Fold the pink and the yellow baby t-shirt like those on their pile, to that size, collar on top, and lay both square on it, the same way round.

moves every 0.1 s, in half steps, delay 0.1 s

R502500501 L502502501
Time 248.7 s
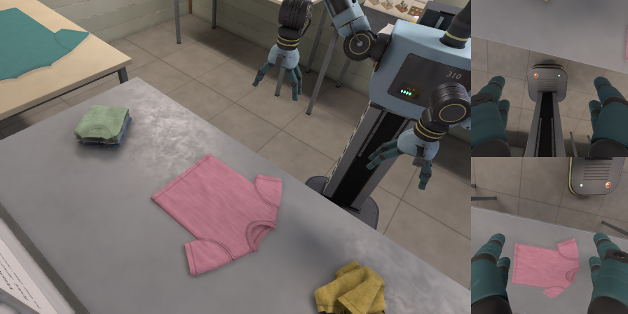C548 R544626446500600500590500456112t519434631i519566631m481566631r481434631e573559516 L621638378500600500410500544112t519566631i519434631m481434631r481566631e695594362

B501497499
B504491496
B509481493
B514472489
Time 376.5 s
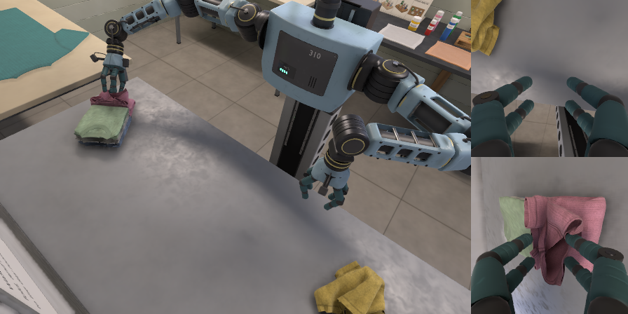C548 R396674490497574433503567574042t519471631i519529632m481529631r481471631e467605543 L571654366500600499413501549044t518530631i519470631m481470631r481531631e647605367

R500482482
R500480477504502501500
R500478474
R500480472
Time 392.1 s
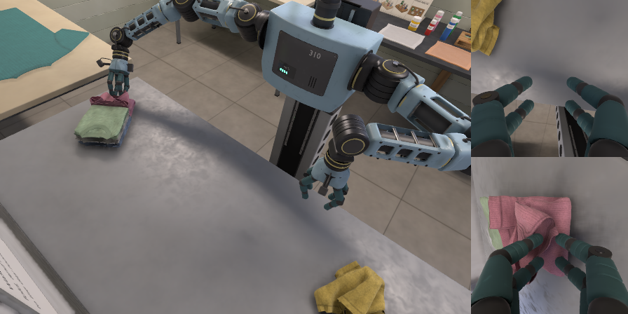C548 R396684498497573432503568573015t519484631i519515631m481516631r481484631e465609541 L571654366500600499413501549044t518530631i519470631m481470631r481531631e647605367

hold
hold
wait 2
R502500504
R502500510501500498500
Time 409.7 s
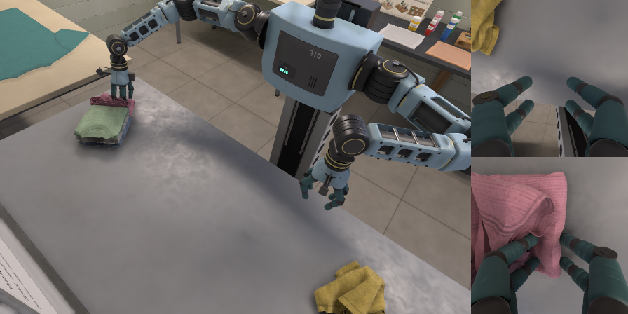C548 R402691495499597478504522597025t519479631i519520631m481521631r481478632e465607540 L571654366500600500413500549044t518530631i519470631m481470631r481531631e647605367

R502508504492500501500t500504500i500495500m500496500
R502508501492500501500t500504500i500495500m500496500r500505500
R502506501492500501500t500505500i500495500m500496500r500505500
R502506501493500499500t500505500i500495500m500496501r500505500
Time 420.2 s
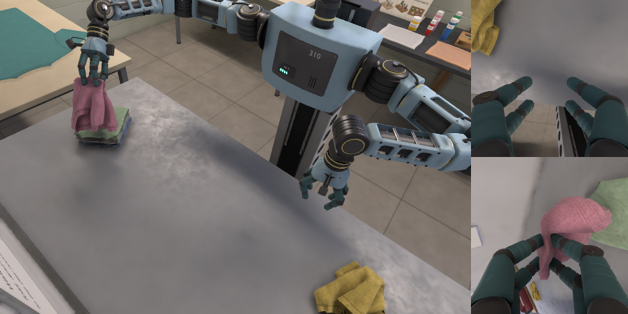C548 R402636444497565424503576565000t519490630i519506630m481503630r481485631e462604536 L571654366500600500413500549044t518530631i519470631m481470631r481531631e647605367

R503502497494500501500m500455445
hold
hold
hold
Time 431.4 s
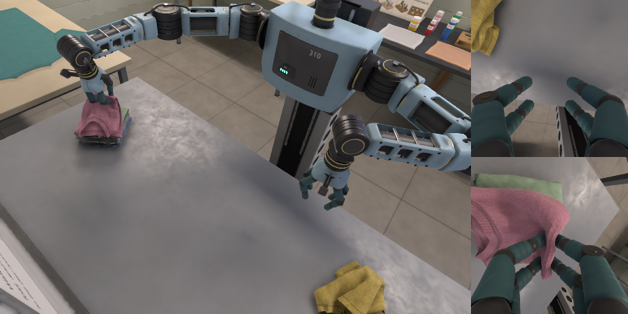C548 R403657457502593537504463593000t519491629i519508631m481504631r481486631e454605493 L571654366500600499413501549044t518530631i519470631m481470631r481531631e647605367

hold
hold
hold
hold
hold
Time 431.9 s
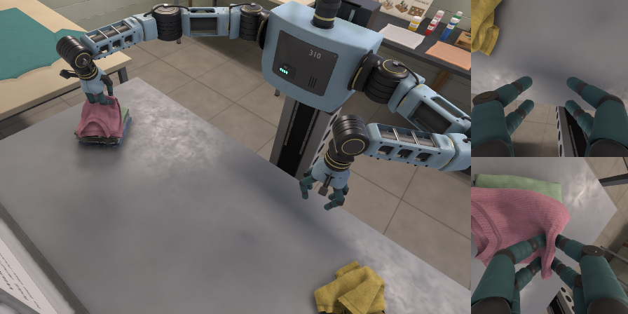C548 R403657456502593538504462592000t519491629i519508631m481504631r481486631e454605491 L571654366500600500413500549044t518530631i519470631m481470631r481531631e647605367

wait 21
R500500503499500502500
R499502504497500503500
R495502506495500509500
R494504508493500512500
R491504508490498515500
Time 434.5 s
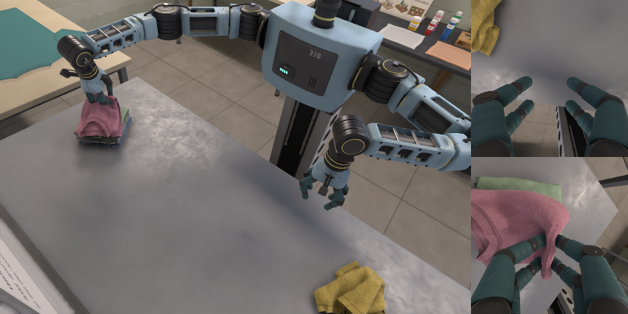C548 R402657457499593536505464593000t519491629i519508631m481504631r481486631e454605493 L571654366500600500413500549044t518530631i519470631m481470631r481531631e647605367

R488506511486498517500
R487506513484498520500
R486508514481498523500
R486508514481496523500
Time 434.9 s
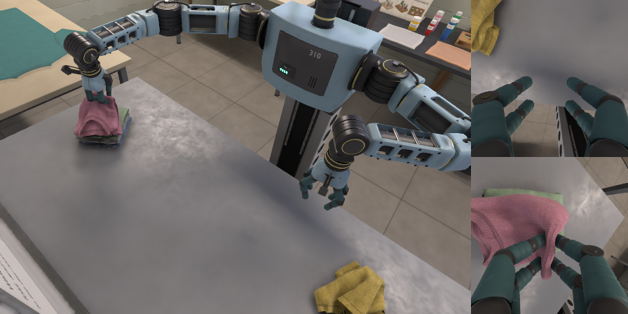C548 R400658458491595530507471595000t519491629i519508631m481504631r481486631e454605500 L571654366500600500413500549044t518530631i519470631m481470631r481531631e647605367

R486508514481496523500
R486510514481496523500
R489510514482496522500
R490512512481496520500
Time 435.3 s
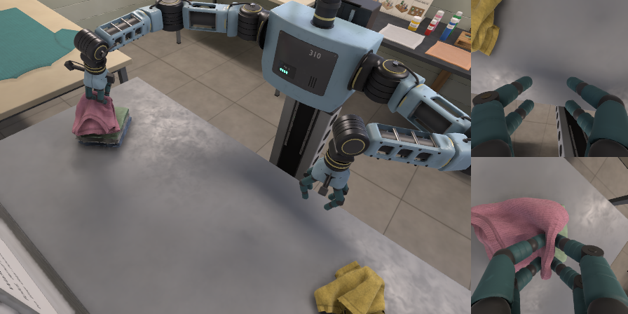C548 R397659460478596520508481598000t519491629i519507631m481504631r481486631e454605510 L571654366500600500413500549044t518530631i519470631m481470631r481531631e647605367

R491514514481496520500
R491516514481494520500
R490520515481494520500
R490524515481492520500
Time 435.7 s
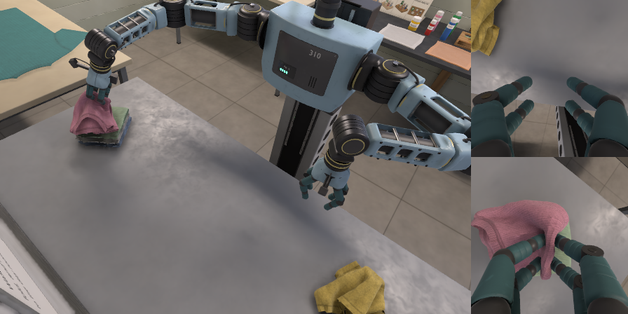C548 R395661461468594510507492599000t519491629i519507631m481504631r481486631e455606518 L571654366500600500413500549044t518530631i519470631m481470631r481531631e647605367

R490524515481492520500
R491524514482492519500
R493522512483492517500
R495518509486494514500
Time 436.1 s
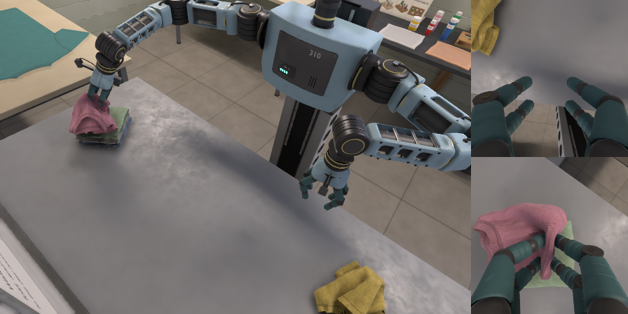C548 R394665463458591500503502600000t519491629i519507631m481504631r481485631e458607526 L571654366500600500413500549044t518530631i519470631m481470631r481531631e647605367

R498514506491496511500
R499508504494498508500
hold
hold
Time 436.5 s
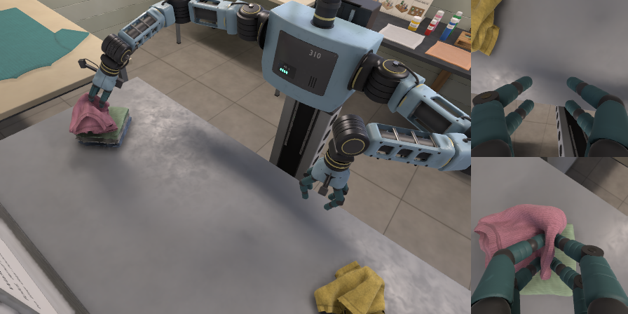C548 R393667464453588494501507600000t519491629i519507631m481504631r481485631e459607530 L571654366500600500413500549044t518530631i519470631m481470631r481531631e647605367

hold
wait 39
R502504501497500500500
R503506503496498499500
R503512505493498499500
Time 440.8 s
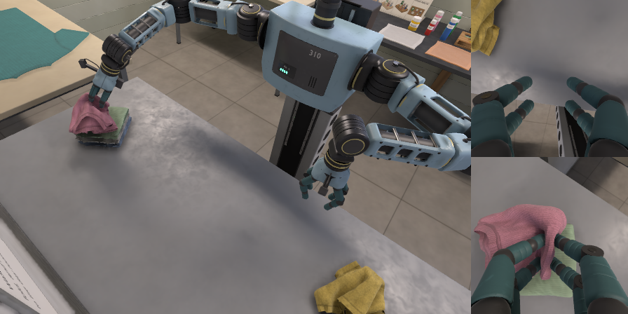C548 R393667464453588494500507600000t519491629i519507631m481504631r481485631e460607531 L571654366500600500413500549044t518530631i519470631m481470631r481531631e647605367

R503516505493496499500m500454443
R504522508491496498500
R504524508490496497500
R505522509490496497500
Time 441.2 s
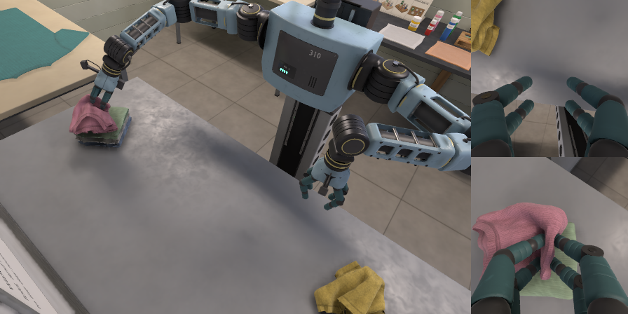C548 R393669464454588490499511599000t519491629i519507631m481504631r481485631e460607532 L571654366500600500413500549044t518530631i519470631m481470631r481531631e647605367

R505520509491496495500
R508516509491496495500
R508514509492496494500
R511510506491496492500
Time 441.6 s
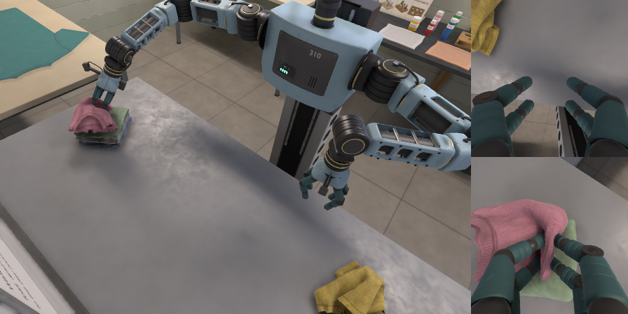C548 R394672466456589485497516599000t519491629i519507631m481504631r481485631e461607534 L571654366500600500413500549044t518530631i519470631m481470631r481531631e647605367

R512510507492496491500
R515508507490496490500
R518508507490496490500
R518506507492496488500
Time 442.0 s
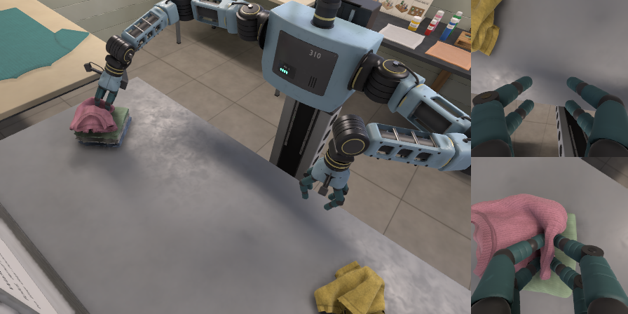C548 R395673466461590480496520598000t519491629i519507631m481504631r481485631e462606536 L571654366500600500413500549044t518530631i519470631m481470631r481531631e647605367

R517506504492496488500
R516506505492498488500
R516506505490498490500
R516504505492498488500
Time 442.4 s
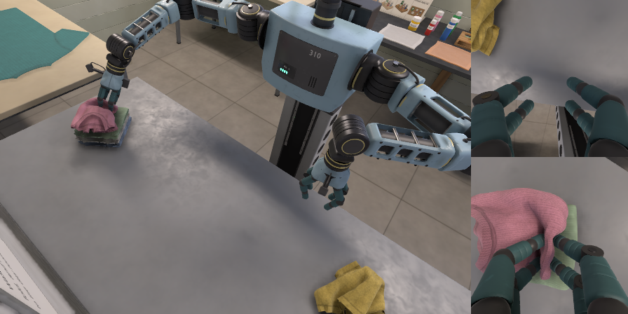C548 R398674467467591475495524597000t519491629i519507631m481504631r481485631e463606538 L571654366500600500413500549044t518530631i519470631m481470631r481531631e647605367

R516504505490498487500
R516504505490498484500
R515504504491498482500
R515504504490498481500
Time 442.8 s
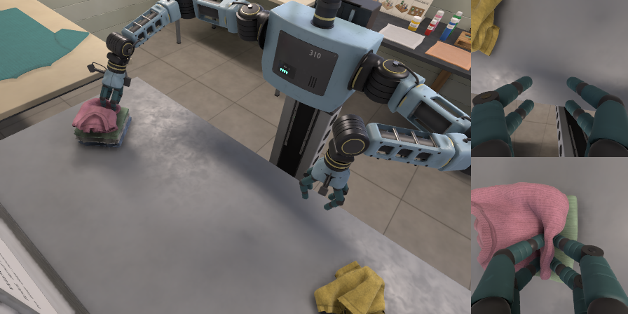C548 R400674468473592471496529596000t519491629i519507631m481503631r481485631e464606539 L571654366500600500413500549044t518530631i519470631m481470631r481531631e647605367

R515504504490498481500
R513504506490498481500
R515502504492498481500
R513502503491498482500
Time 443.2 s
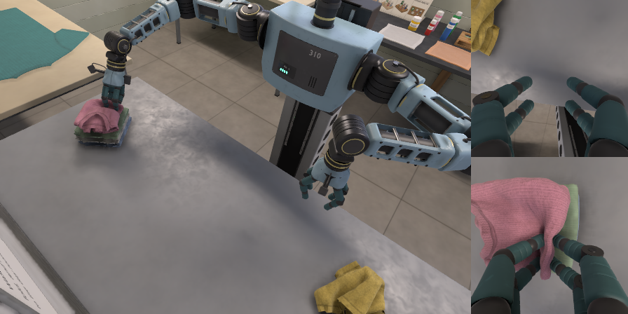C548 R403674468483592466499534594000t519491629i519507631m481503631r481485631e464605539 L571654366500600500413500549044t518530631i519470631m481470631r481531631e647605367

R512502502493498484500
R509502502
R506502502496500492500
hold
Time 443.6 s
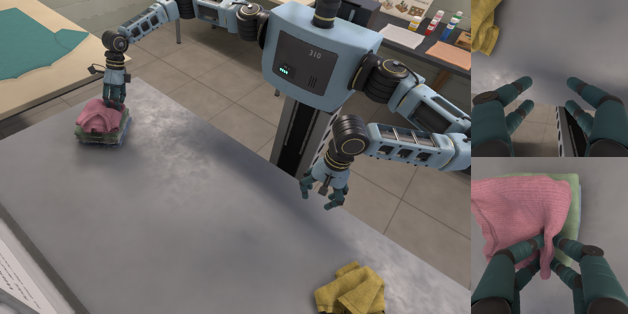C548 R404675468490592463501537593000t519491629i519507631m481503631r481485631e464606539 L571654366500600500413500549044t518530631i519470631m481470631r481531631e647605367

hold
hold
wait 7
R502502501500500497500
R503504503501500496500
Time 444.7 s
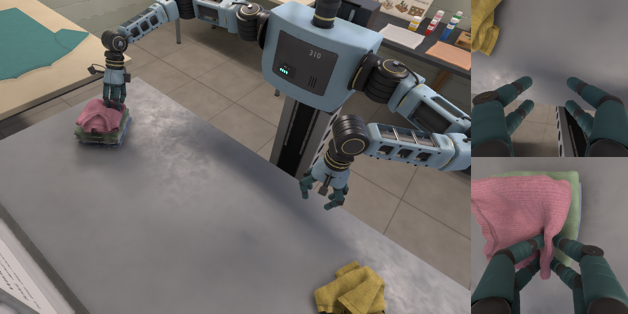C548 R404675468492592463501538593000t519491629i519507631m481503631r481485631e464606539 L571654366500600500413500549044t518530631i519470631m481470631r481531631e647605367

R503506503502500494500
R502508504503500493500
R502510504503500490500
R502510504503500490500
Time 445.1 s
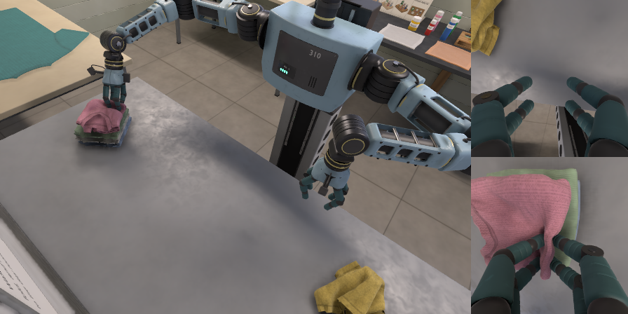C548 R405675469494593464502536593000t519491629i519507631m481503631r481485631e464606538 L571654366500600499413500549044t518530631i519470631m481470631r481531631e647605367

R502510504
R502510504502500494500
hold
R502508504503500497500
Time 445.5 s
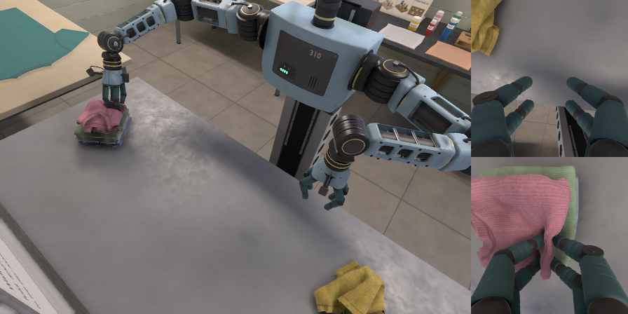C548 R405676469498594465504535593000t519491629i519507631m481503631r481485631e463607536 L571654366500600500413500549044t518530631i519470631m481470631r481531631e647605367

hold
hold
hold
R502502501500500500500
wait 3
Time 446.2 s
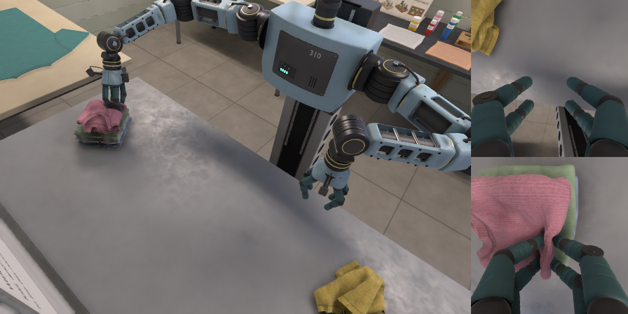C548 R405676469499594465504535594000t519491629i519507631m481503631r481485631e462607536 L571654366500600500413500549044t518530631i519470631m481470631r481531631e647605367

hold
R502502501
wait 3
R502506504t500536472i500452447m500455447r500551449
R502510504503500500500t500522486i500465471m500468471r500539472
R502510507506500499500t500496499i500498495m500500495r500507495
R501508508508500499500t500479502i500522500m500526500r500485500
R502506510511500499500t500477502i500527500m500529500r500481500
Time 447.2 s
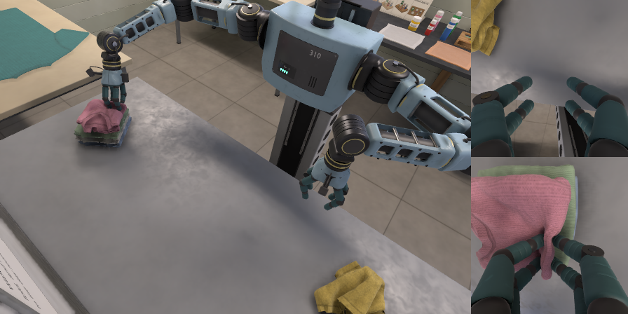C548 R405676469499594466504534594002t519490629i519507630m481506630r481486631e462607536 L571654366500600500413500549044t518530631i519470631m481470631r481531631e647605367

R502502510513500500500t500477502i500527501m500529501r500480501
R502504510514500499500t500485500i500521501m500524500r500486500
R500502510516500500500t500491499i500507500m500509500r500497500
R500500510516502500500t500500499i500494500m500494500r500507500
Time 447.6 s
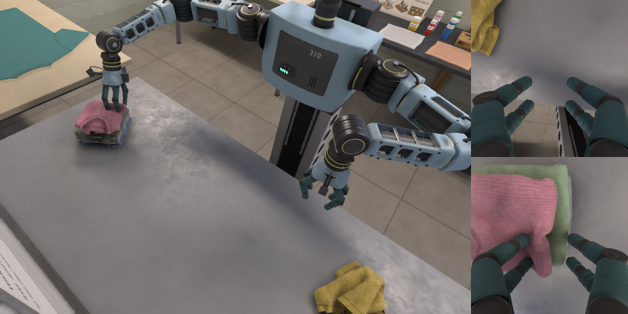C548 R405676471499596472504528596053t519465631i519534630m481535630r481467631e462607535 L571654366500600499413500549044t518530631i519470631m481470631r481531631e647605367

R501500508516500500500t500523496i500466491m500465492r500533491
R501500508514500499500t500540487i500448474m500446474r500551473
R501502511514500499500t500543479i500447461m500446461r500553460
R502502510513500500500t500529485i500467476m500466475r500534475
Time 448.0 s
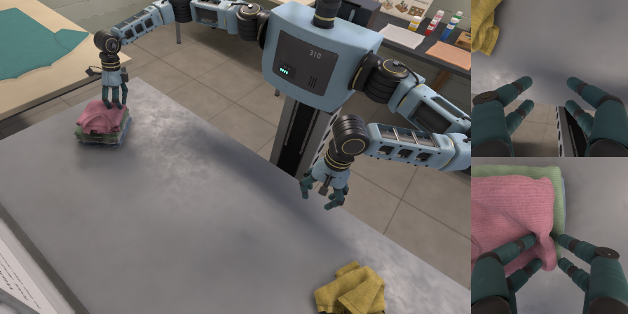C548 R405676472500598479504521598009t519483627i519508624m481509625r481492625e461607533 L571654366500600500413500549044t518530631i519470631m481470631r481531631e647605367

R501500508512500502500t500519493i500478488m500473484r500527484
R502500507t500514496i500485494m500479490r500521490
R502502504506500499500t500510498i500490497m500485494r500515494
R502502504t500506499i500496500m500492498r500509498
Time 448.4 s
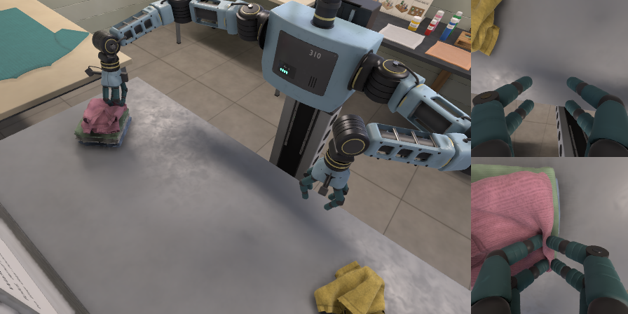C548 R405676473499599485504515599000t519487627i519503624m481508626r481493626e460607532 L571654366500600500413500549044t518530631i519470631m481470631r481531631e647605367

Rt500501501i500504503m500499501r500501501
Rt500500501i500505503m500501501r500499501
Ri500505503m500502501r500499501
Rt500499501i500504503m500502502r500498502
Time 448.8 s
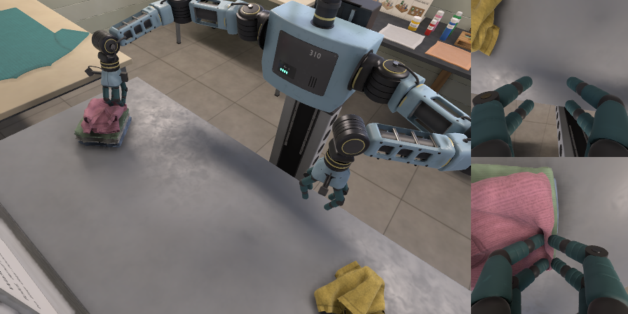C548 R405676474500599486504514599003t519487629i519506627m481509628r481492628e460607532 L571654366500600500413500549044t518530631i519470631m481470631r481531631e647605367

R502504501t500498501i500504502m500503502r500497502
Ri500503502
Rt500499501
Rr500497502
Rt500499501m500501501
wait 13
R501506498
R501506496
R501506493
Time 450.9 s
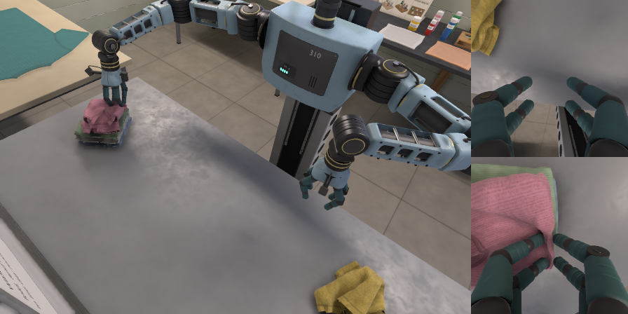C548 R405676474500599486504514599010t519486630i519512630m481513631r481490630e460607532 L571654366500600499413500549044t518530631i519470631m481470631r481531631e647605367

R502504488499500502500
R500504487
R500506484497500500500
R500506484497500500500
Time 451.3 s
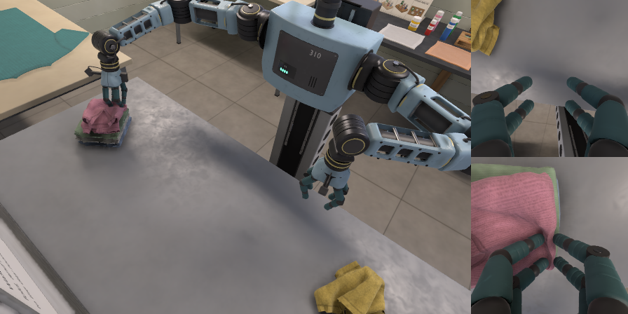C548 R405676473499599486504514599010t519486630i519512630m481513631r481491629e460607531 L571654366500600499413500549044t518530631i519470631m481470631r481531631e647605367

R500506482497500500500
R501506483497500500500
R500506484497500500500
R500504487497500500500
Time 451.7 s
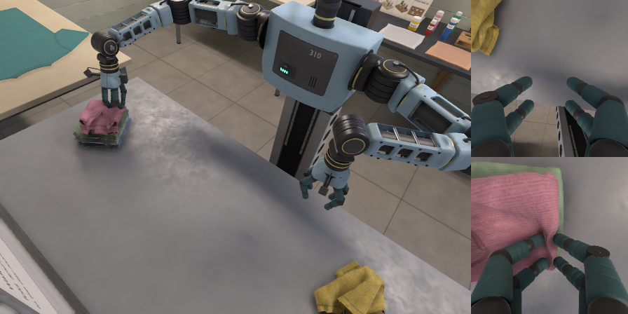C548 R405676470499599485504515599010t519486630i519512630m481513631r481491629e460608530 L571654366500600499413500549044t518530631i519470631m481470631r481531631e647605367

R500504490497500500500
R499506492
hold
hold
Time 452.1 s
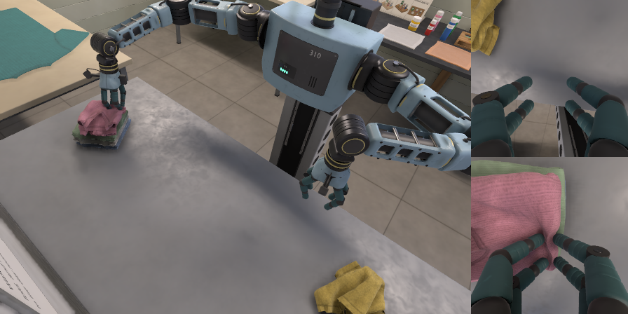C548 R405676469499599483504517599010t519486630i519512630m481513631r481491629e459608529 L571654366500600499413500549044t518530631i519470631m481470631r481531631e647605367

hold
R501504498
Ri500501500
R501502498t500495501i500506501m500505500r500491502
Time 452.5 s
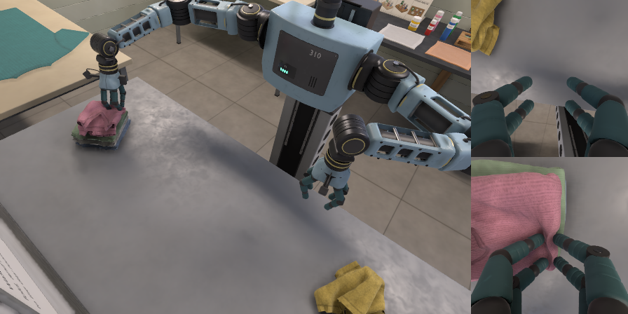C548 R404676468499599483504517598010t519486630i519512630m481513631r481491629e459608529 L571654366500600499413500549044t518530631i519470631m481470631r481531631e647605367

R501498498499500502500t500488501i500514501m500513500r500484502
R501494498t500485500i500516500m500516500r500480501
R501490498t500486500i500513500r500481501
R502488501t500490500r500485500
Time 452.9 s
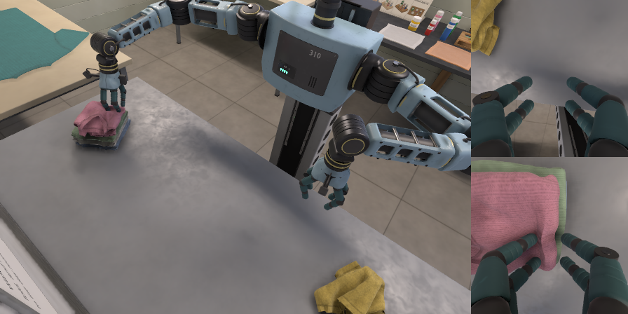C548 R404675468499599483504517598035t519474631i519525631m481525631r481477631e459608530 L571654366500600500413501549044t518530631i519470631m481470631r481531631e647605367

R502488501t500493500r500490500
Rt500499500r500498500
hold
R502496501t500510499i500485497m500485497r500516498
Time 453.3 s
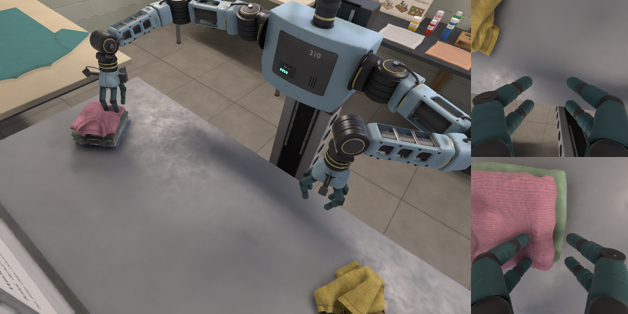C548 R404674468499599483504517598046t519467631i519530631m481530631r481467631e459607530 L571654366500600499413501549044t518530631i519470631m481470631r481531631e647605367

Rt500520494i500469489m500469489r500531490
Rt500526491i500461483m500462483r500539484
Rt500517495i500477491m500477491r500524491
R502500501t500505500i500496500m500495500r500505500
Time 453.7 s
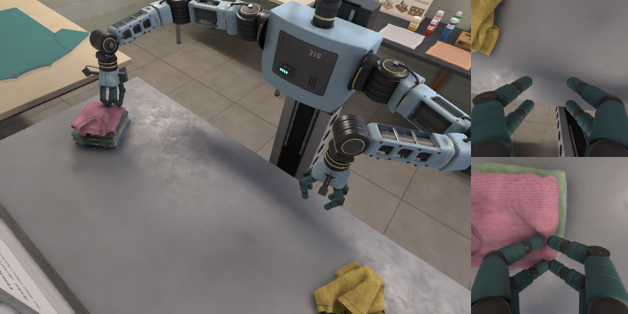C548 R404673468499598483504517598000t519487625i519502623m481504623r481493624e460607530 L571654366500600500413500549044t518530631i519470631m481470631r481531631e647605367

Rt500501503i500502504m500500503r500500503
Rt500499502i500504504m500502503r500497502
R502500501t500499502i500505504m500503503r500497502
Ri500504503r500497502
Rt500499501i500504502m500503502r500497502
Rt500499501i500503502m500503502r500497502
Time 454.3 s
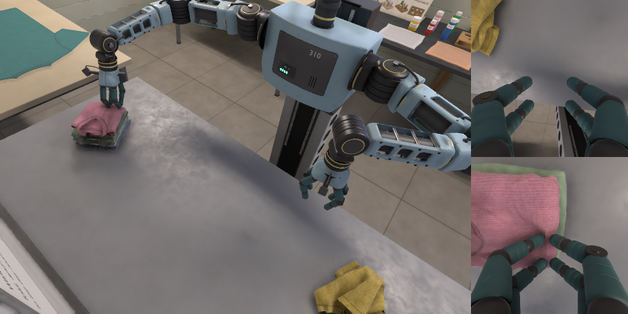C548 R404673468499598483504517598006t519486630i519508629m481508629r481488629e460607530 L571654366500600500413500549044t518530631i519470631m481470631r481531631e647605367

hold
Ri500502501m500502501r500498501
hold
R502500501t500499501i500502501m500502501r500498501
R502496501t500492501i500509501m500509501r500492501
R502492501t500483501i500521501m500521501r500481501
R502486501t500479500i500525500m500525500r500477500
R502480501t500484500i500520500m500520500r500482500
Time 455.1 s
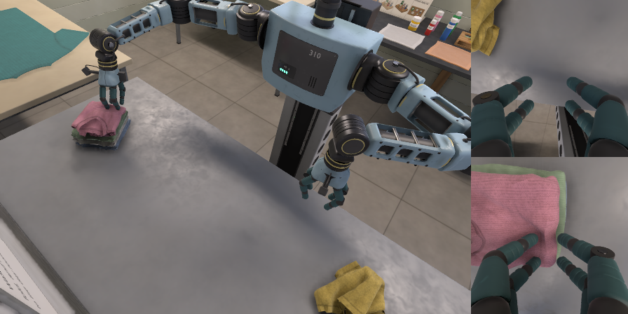C548 R404672468499598483504517598032t519474631i519522631m481522631r481476631e460607530 L571654366500600500413501549044t518530631i519470631m481470631r481531631e647605367

R502474501
R502470501
R503466500501500498500
R503464500
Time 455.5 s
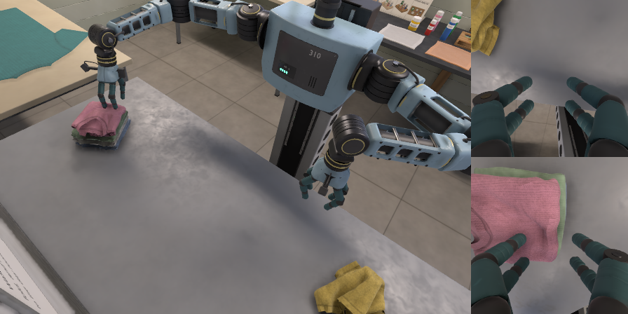C548 R404668468499599483504517598059t519462631i519537631m481537631r481462631e460607531 L571654366500600500413501549044t518530631i519470631m481470631r481531631e647605367

R500462500
R500462500
R498462499503500500500
R498460496
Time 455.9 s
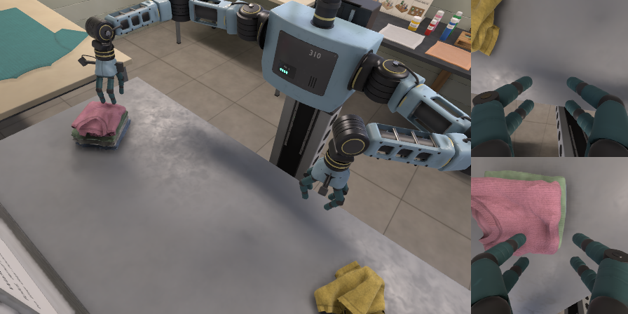C548 R404663468499599483504517598060t519462631i519538631m481538631r481462631e460606531 L571654366500600500413501549044t518530631i519470631m481470631r481531631e647605367

R498458490503500500500
R496456486503500500500
R491452482503500500500
R489448478503500500500
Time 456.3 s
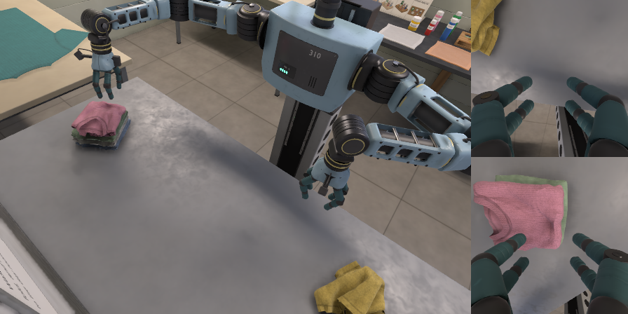C548 R404656467500599485504515599060t519462631i519538631m481538631r481462631e459605529 L571654366500600499413501549044t518530631i519470631m481470631r481531631e647605367

R489448476506500499500
R487448474
R487452474
R489456476503500500500
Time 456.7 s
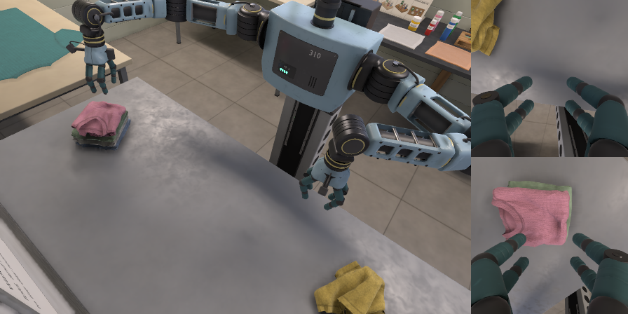C548 R402648463500599487504513599060t519462631i519538631m481538631r481462631e457604523 L571654366500600499413501549044t518530631i519470631m481470631r481531631e647605367

R489462478504500501500
R492466481
R494474485
R495482491
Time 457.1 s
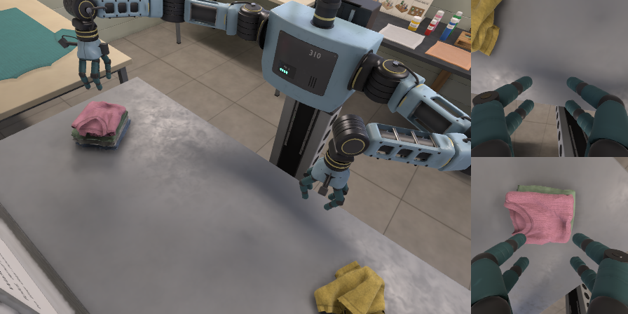C548 R400642459500599489504511599060t519462631i519538631m481538631r481462631e455602517 L571654366500600499413501549044t518530631i519470631m481470631r481531631e647605367

R497490495
hold
hold
hold
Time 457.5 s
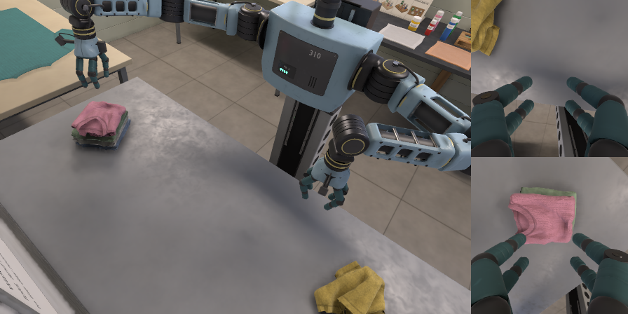C548 R399640458500599489504511599060t519462631i519538631m481538631r481462631e455602515 L571654366500600499413501549044t518530631i519470631m481470631r481531631e647605367

hold
B500505500
B500515500
B501530500
L508504496502500501500 B501543500
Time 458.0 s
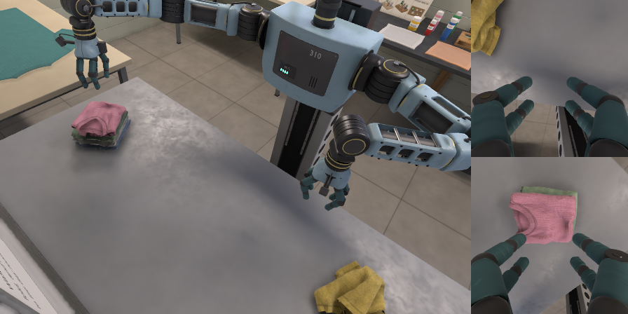C548 R400641457500599489504511599060t519462631i519538631m481538631r481462631e457601513 L572654365501600499413501549044t518530631i519470631m481470631r481531631e648605366

R509496495 B501554500
B501561500
B502565500
B502564500
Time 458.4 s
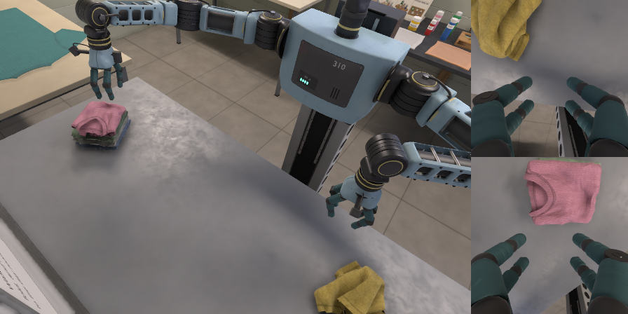C548 R417640444500599489504511599060t519462631i519538631m481538631r481462631e472601500 L588654351500600500413500549044t518530631i519470631m481470631r481531631e664605353

B502560500
B501552500
B501541500
B500528500
